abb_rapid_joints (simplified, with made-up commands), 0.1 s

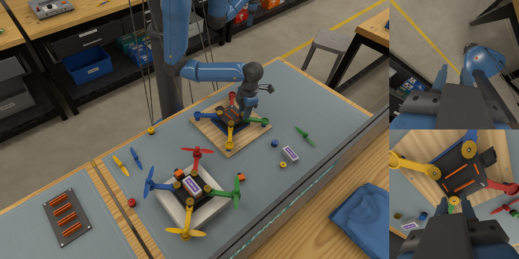R joints -1 -13 119 0 -107 141, 350 -213 882, 0 0 -100, -63 78 0, 33. L joints 67 -9 121 0 -112 -57, 191 480 910, 0 0 -100, 18 -98 0, 33. Torso joints 748. Base. Camera 437 -993 1720, -23 58 -78, 93 38 0
T_ROB_R: MoveAbsJ [-0.5,-12.8,119.5,0.1,-106.7,141.5], v10, fine, tool0;
T_ROB_R: g_MoveTo 33.3;
T_ROB_L: MoveAbsJ [67.3,-9.2,121.3,0.0,-112.2,-57.0], v10, fine, tool0;
T_ROB_L: g_MoveTo 33.3;
Set_torso [748.1];
Set_base [0.0,0.0,0.0];

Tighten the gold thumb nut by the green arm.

T_ROB_R: MoveAbsJ [-0.5,-12.8,119.5,0.1,-106.8,114.7], v10, fine, tool0;
